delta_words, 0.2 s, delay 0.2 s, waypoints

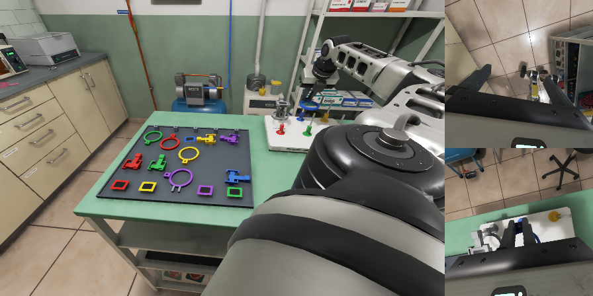R 336 295 669, 4 90 43, 100 1 -10, 15. L -517 212 -160, 0 100 0, 57 0 82, 110. Base. Head -55 40. Camera 1281, 0 64 77, 100 0 0

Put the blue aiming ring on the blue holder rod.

R down 38 near 2 cw 1 close 14 B500500500 E502500
